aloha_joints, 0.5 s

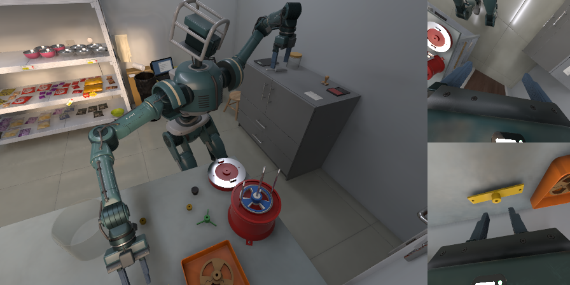R joints 62 85 -72 68 89 -38 4, 505 -685 93, 64 -22 -74, 33 94 0, 43. L joints -8 134 47 98 -38 108 -140, 317 270 441, 0 0 -100, 0 100 0, 110. Torso joints 341. Base. Camera 763 -653 775, -52 54 -66, 72 70 1
[-0.140, 2.346, 0.819, 1.717, -0.663, 1.891, -2.443, 1.00, 1.084, 1.478, -1.257, 1.195, 1.550, -0.660, 0.069, 0.39, 0.341, 0.000, 0.000, 0.000]

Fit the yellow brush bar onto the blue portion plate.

[-0.141, 2.347, 0.819, 1.716, -0.663, 1.891, -2.444, 1.00, 1.046, 1.443, -1.270, 1.140, 1.586, -0.607, 0.032, 0.39, 0.341, 0.000, 0.000, 0.000]
